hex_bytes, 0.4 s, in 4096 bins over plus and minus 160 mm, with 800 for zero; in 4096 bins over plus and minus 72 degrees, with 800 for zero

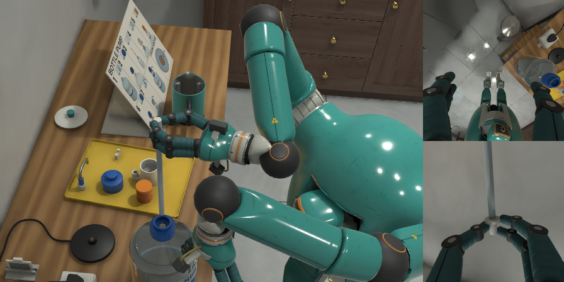R -65 752 768, -93 5 36, -36 0 -93, 12, tips 0 -14 145, 12 18 146, -12 12 146. L 36 922 546, 0 100 0, -62 0 79, 126, tips 0 75 145, 12 -74 147, -12 -74 147. Base. Camera 1364, 3 72 70, 100 -4 0

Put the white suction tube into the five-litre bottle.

8BF8187F6800800800FFF80079484480084F828800841827800800800800800800000800800800800800800800800800800800800
